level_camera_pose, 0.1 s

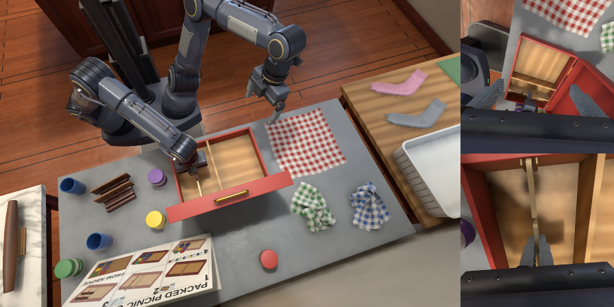R -155 875 284, 0 100 0, 95 0 30, 5. L 84 619 408, -17 98 -12, 54 0 -84, 110. Base. Camera 1730, -2 93 38, 100 2 0
R461719321500600500595500530005 L521655352483598488554500416110 B500500500

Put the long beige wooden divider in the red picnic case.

R461720321500600500595500530000
